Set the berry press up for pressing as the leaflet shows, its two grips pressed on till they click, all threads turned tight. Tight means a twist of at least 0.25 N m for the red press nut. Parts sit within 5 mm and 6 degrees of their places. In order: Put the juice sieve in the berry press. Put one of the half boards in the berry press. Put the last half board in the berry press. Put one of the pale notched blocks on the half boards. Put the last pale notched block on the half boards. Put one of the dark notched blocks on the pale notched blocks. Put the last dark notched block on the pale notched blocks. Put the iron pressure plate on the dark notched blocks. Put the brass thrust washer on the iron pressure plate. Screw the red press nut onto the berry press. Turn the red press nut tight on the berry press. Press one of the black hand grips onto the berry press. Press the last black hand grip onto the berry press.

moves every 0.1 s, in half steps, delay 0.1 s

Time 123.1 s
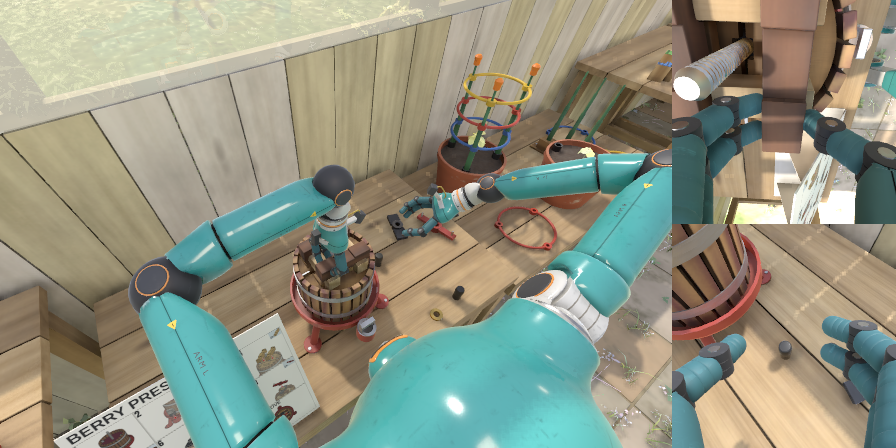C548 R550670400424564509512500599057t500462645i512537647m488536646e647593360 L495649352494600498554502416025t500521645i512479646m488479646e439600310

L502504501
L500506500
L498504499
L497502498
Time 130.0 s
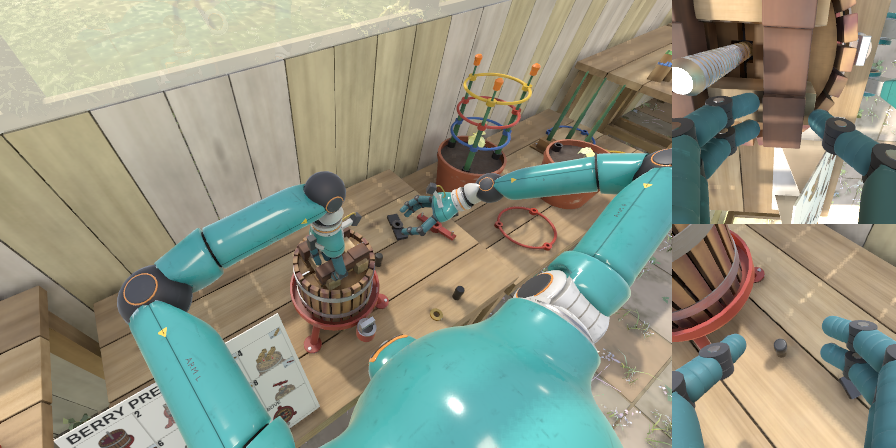C548 R551671404428567516521500598057t500462645i512537647m488536646e646593360 L495648352500600502555502417037t500528645i512474646m488474646e435600307

R506516538497526491500 L484466492503496495500
R505516532497526491500 L479470488503496495500
R506516533497528491500 L477472487504494493500
R508524542493534488500e503554517 L462470481507490490500
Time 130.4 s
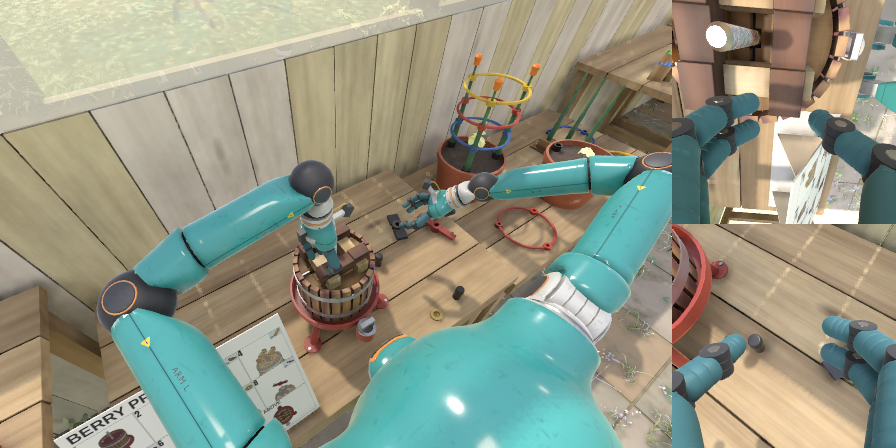C548 R552675412437573527540500592057t500462645i512537647m488536646e646598363 L491641350504600505558502419037t500528645i512474646m488474646e431598301

R512532554490544486500e504586522 L441468472510484485500
R513542562488552485500e493604532 L427468465515480481500
R508548563487554484500 L417470458519478479500
R507556558484556484500 L412470455519478479500
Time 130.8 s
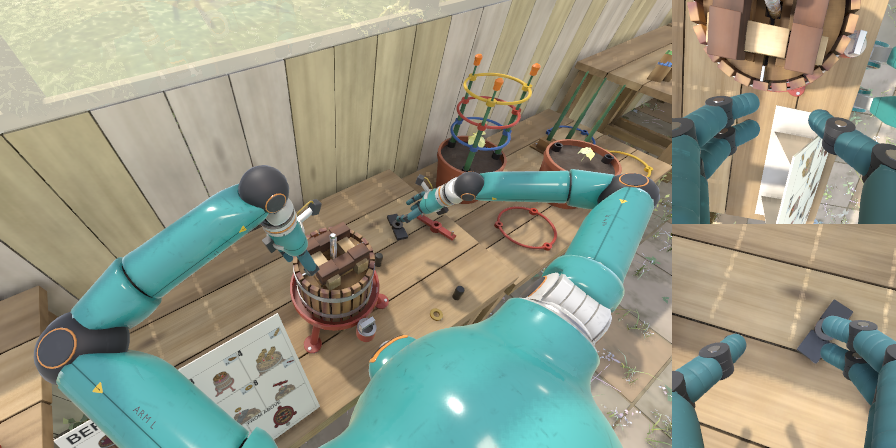C548 R555684425457581539569501572057t500462645i512537647m488536646e645619369 L476634343515597517569502428037t500528645i512474646m488474646e417599282

R507564553483558486500 L409470455521478480500
R508568549482556488500 L412470455521478480500e466500351
R505570542481552489500 L414470456522476481500
R504564534482546490500 L414470456524476482500
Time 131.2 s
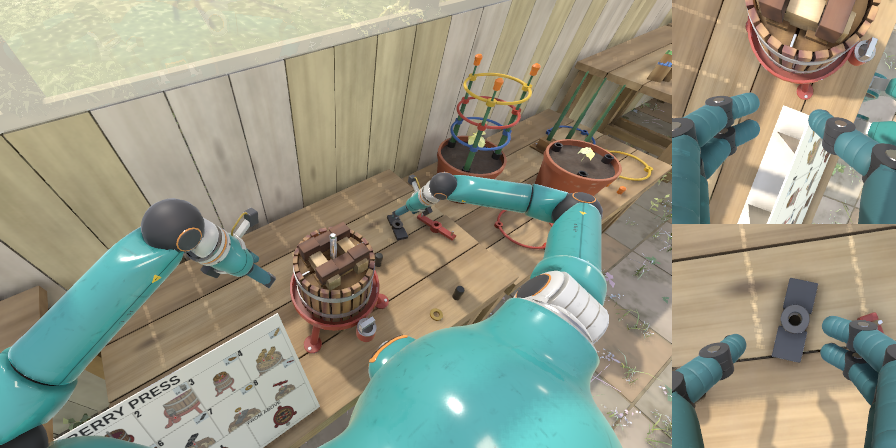C548 R557698436482590540592501539057t500462645i512537647m488536646e633637376 L457627334525590536581501441037t500528645i512474646m488474646e409599251

R501552523486534493500 L414472456523478484500
R501532513492520497500 L415470454525478485500
R502514504498510499500 L415470454525476485500
L417470455525478488500
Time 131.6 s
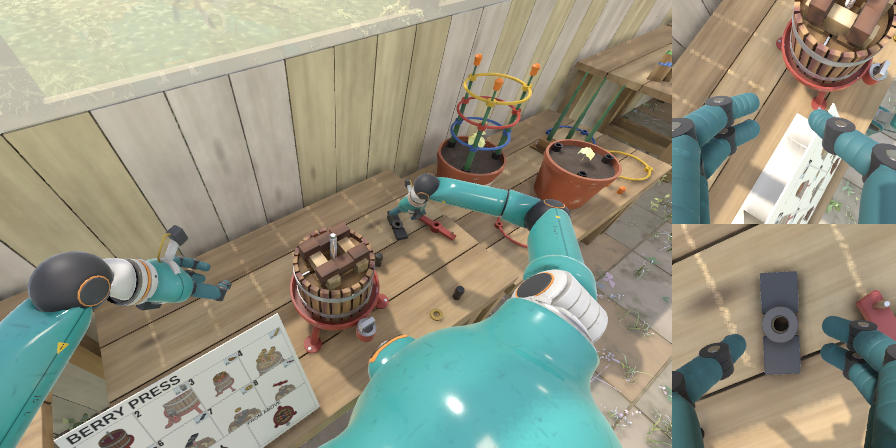C548 R558706439492593537598500521057t500462645i512537647m488536646e626643379 L439621325527578556590500456037t500528645i512474646m488474646e415594220

L420472461524480490500
L431478466521482490500
L448482474517484492500e543480452
L465488484512490496500
